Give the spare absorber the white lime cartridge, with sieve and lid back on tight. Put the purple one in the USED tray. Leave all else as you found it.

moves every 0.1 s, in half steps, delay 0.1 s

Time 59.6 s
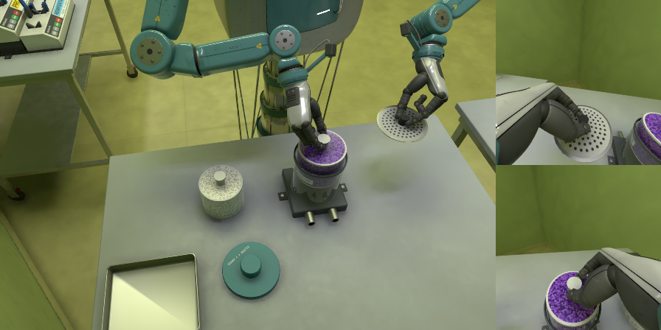C553 R536651380555580477461500408006t514531624i516560625m507544566e447623418 L586653395442571459443500582005t516468624i516441626m507455563e650606485

R486404493500504500500t506534485m500500497e506466470
R465426478498508500500e485468481
R438452462498512500500e458470495
R415476446500516500500e435472508
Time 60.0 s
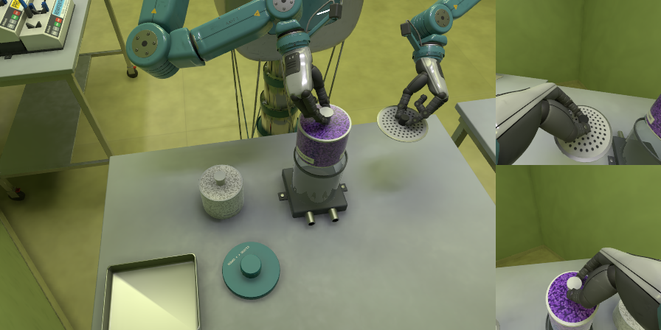C553 R533631378555580475458500409006t515531624i516560625m507544563e448616412 L586653395442571459443500582005t516468624i516441626m507455563e650606485

R402494440500520500500e425472519
R398508437500522500500e428476525
R400516437500524500500e436478528
R400524437500526500500e446480527 Lt504466484
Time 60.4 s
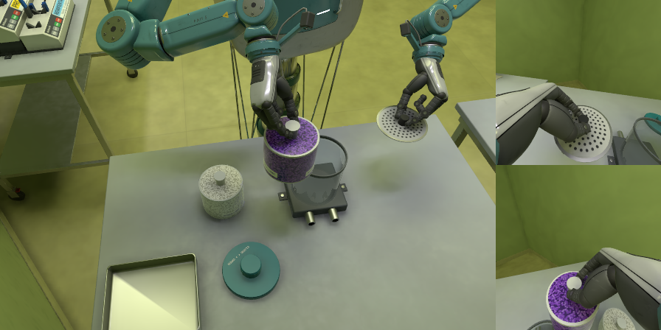C553 R514629366551580468446500416006t514531624i516560625m507544563e433610416 L586653395442571459443500582005t516468624i516441626m507455563e650606485

R400526437498528500500e456484525
R402532440498528500500e464488524
R404532440500530500500e475490518
R404536440500530500500e481492513
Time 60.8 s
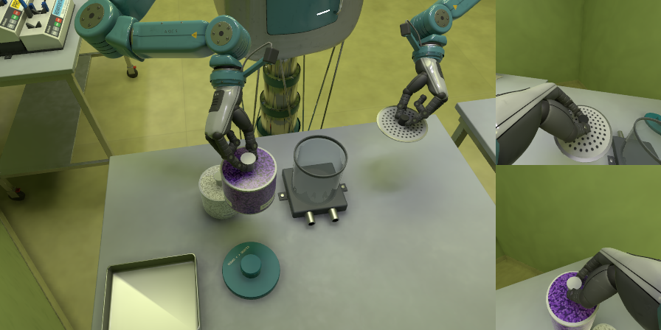C553 R493636352544580459431500427006t514531624i516560625m507544563e423607421 L586653395442571459443500582005t516468624i516441626m507455563e650606485

R404538442500528500500e489498509
R406540442500528502500e494502506
R406542442498528502500e502504500
R408544442498526500500e508506497
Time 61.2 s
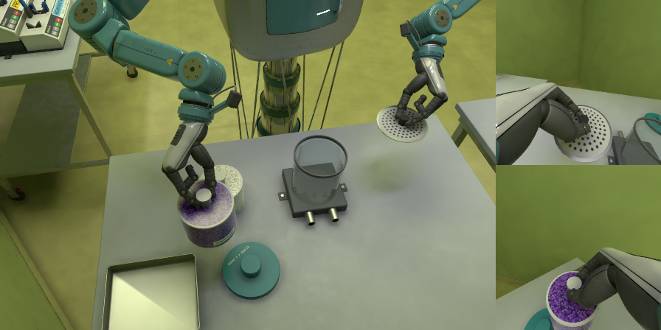C553 R472645338534580451418501443006t514531624i516560625m507544563e421606423 L586653395442571459443500582005t516468624i516441626m507455563e650606485

R410548442500524500500e512508495
R411550444500522500500t507534484m500501500e521512489
R419552449498518500500e525514486
R429548455498516500500e527514484
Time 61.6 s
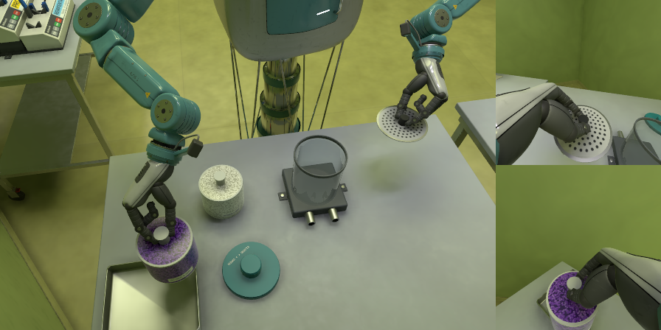C553 R452656325525580446409501459006t514531624i516560625m507545563e423608422 L586653395442571459443500582005t516468624i516441626m507455563e650606485

R448542467500512502500e529514484
R471530480e523510487
R490516493500502500500e512506495
R498504500e504502498
